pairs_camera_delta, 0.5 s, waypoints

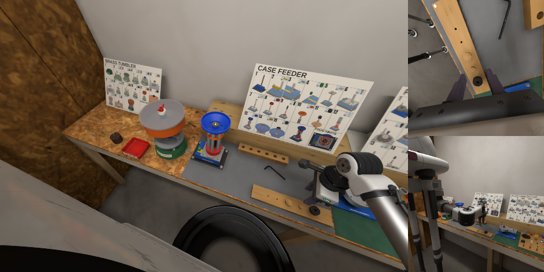R 382 215 541, 0 64 77, 48 -68 56, 46. Base. Camera 657, 0 -64 -77

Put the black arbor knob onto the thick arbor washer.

position x=+48 y=+55 z=+10 rotation rx=-0.2 ry=-4.6 rz=-5.7 | base forward=+0 left=+0 turn_left=+0.0
